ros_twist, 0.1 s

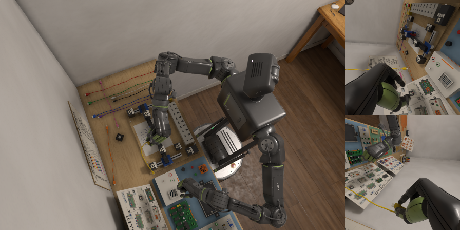R 551 28 525, 75 20 -64, -25 97 0, 2, tips 16 33 125, 17 55 127, 7 45 65, -10 42 57, -21 41 52. L 498 229 234, 66 0 -75, 0 100 0, 10, tips 15 -29 124, 15 -64 125, 6 -43 74, -10 -40 66, -22 -39 60. Base. Camera 609 286 1424, -19 -33 -92, -91 42 3

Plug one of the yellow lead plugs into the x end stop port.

right_twist: {linear: {x: 0.000, y: 0.000, z: 0.000}, angular: {x: 0.00, y: 0.00, z: 0.00}}
right_gripper: {position: 0.000}
right_thumb: {thumb_x: 0.000, thumb_y: 0.000, thumb_z: 0.000}
right_index: {index_x: 0.000, index_y: 0.000, index_z: 0.000}
right_middle: {middle_x: 0.000, middle_y: 0.000, middle_z: 0.000}
right_ring: {ring_x: 0.000, ring_y: 0.000, ring_z: 0.000}
right_little: {little_x: 0.000, little_y: 0.000, little_z: 0.000}
left_twist: {linear: {x: 0.000, y: 0.000, z: 0.000}, angular: {x: 0.00, y: 0.00, z: 0.00}}
left_gripper: {position: 0.010}
left_thumb: {thumb_x: 0.000, thumb_y: 0.000, thumb_z: 0.000}
left_index: {index_x: 0.000, index_y: 0.000, index_z: 0.000}
left_middle: {middle_x: 0.000, middle_y: 0.000, middle_z: 0.000}
left_ring: {ring_x: 0.000, ring_y: 0.000, ring_z: 0.000}
left_little: {little_x: 0.000, little_y: 0.000, little_z: 0.000}
cmd_vel: {linear: {x: 0.000, y: 0.000}, angular: {z: 0.00}}
